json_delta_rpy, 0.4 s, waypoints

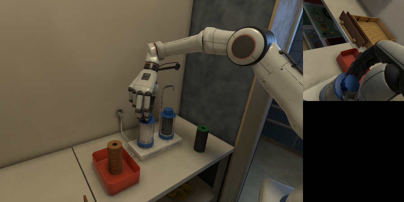R 659 -68 995, -1 0 -100, -25 97 0, 35, tips 22 38 176, 33 95 177, 9 95 178, -14 57 90, -30 57 81. Base. Camera 271 488 1326, 51 -78 -37, -82 -57 6

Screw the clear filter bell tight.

{"arm": {"position": {"x": 0.1, "y": 0.3, "z": 0.1}, "rotation": {"roll": 0.0, "pitch": -0.1, "yaw": -26.2}, "grip": 0.15, "thumb": {"thumb_x": 2.0, "thumb_y": 23.0, "thumb_z": -6.6}, "index": {"index_x": -1.7, "index_y": -11.8, "index_z": -2.8}, "middle": {"middle_x": 0.2, "middle_y": -12.7, "middle_z": -4.7}, "ring": {"ring_x": 0.1, "ring_y": 1.0, "ring_z": -5.4}, "little": {"little_x": 0.6, "little_y": 1.2, "little_z": -4.3}}, "base": {"forward": -0.1, "left": -0.1, "turn_left": 0.0}}
